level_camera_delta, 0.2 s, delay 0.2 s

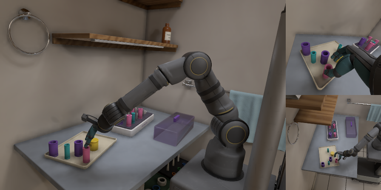R -201 372 698, -48 87 -7, -14 0 99, 40, tips 13 13 104, 18 66 105, 3 65 105. Base. Camera 466, 1 23 97, 100 -6 0

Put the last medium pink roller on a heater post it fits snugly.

R499501499500499500501t500500500i500501500m500500500 B500500500
